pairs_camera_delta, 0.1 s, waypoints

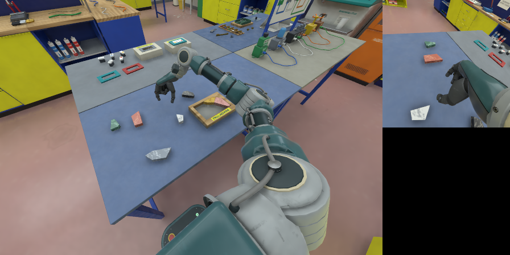R -129 -141 653, -6 81 59, -97 -20 17, 36, tips 16 11 125, 15 82 126, 6 43 74, -10 40 66, -21 39 60. Base. Camera 545, 0 -59 -81

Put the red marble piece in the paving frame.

position x=-47 y=+14 z=-4 rotation rx=+1.8 ry=-5.7 rz=-7.9 grip=+1 thumb thumb_x=+0 thumb_y=+1 thumb_z=+0 index index_x=+0 index_y=+1 index_z=+0 middle middle_x=+0 middle_y=+0 middle_z=-1 ring ring_x=+0 ring_y=+0 ring_z=+0 little little_x=+0 little_y=+0 little_z=+0 | base forward=+0 left=-1 turn_left=+0.0
